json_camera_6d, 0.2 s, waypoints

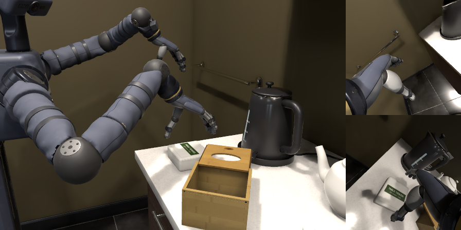R 49 56 861, 0 95 31, 94 -11 33, 96, tips 15 -23 117, 21 116 118, 4 117 119, -13 118 114, -28 115 94. L -13 -180 1114, 0 95 31, -94 11 -33, 96, tips 15 12 123, 21 -106 124, 4 -106 125, -13 -107 122, -28 -104 102. Camera 1328, 0 -95 -31
{"right": {"position": [0.049, 0.056, 0.861], "rotation": [-0.353, -0.290, 0.890, 0.936, -0.112, 0.335], "gripper": 0.096, "thumb": [0.015, -0.023, 0.117], "index": [0.021, 0.116, 0.118], "middle": [0.004, 0.117, 0.119], "ring": [-0.013, 0.118, 0.114], "little": [-0.028, 0.115, 0.094]}, "left": {"position": [-0.013, -0.180, 1.114], "rotation": [0.353, 0.290, -0.890, -0.936, 0.112, -0.335], "gripper": 0.096, "thumb": [0.015, 0.012, 0.123], "index": [0.021, -0.106, 0.124], "middle": [0.004, -0.106, 0.125], "ring": [-0.013, -0.107, 0.122], "little": [-0.028, -0.104, 0.102]}}

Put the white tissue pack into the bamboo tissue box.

{"right": {"position": [0.049, 0.100, 0.875], "rotation": [-0.353, -0.290, 0.889, 0.936, -0.113, 0.334], "gripper": 0.096, "thumb": [0.015, -0.020, 0.118], "index": [0.021, 0.115, 0.118], "middle": [0.004, 0.116, 0.119], "ring": [-0.013, 0.113, 0.117], "little": [-0.028, 0.111, 0.097]}, "left": {"position": [-0.013, -0.180, 1.114], "rotation": [0.353, 0.290, -0.889, -0.935, 0.113, -0.335], "gripper": 0.096, "thumb": [0.015, 0.012, 0.123], "index": [0.021, -0.106, 0.124], "middle": [0.004, -0.106, 0.125], "ring": [-0.013, -0.107, 0.122], "little": [-0.028, -0.104, 0.102]}}
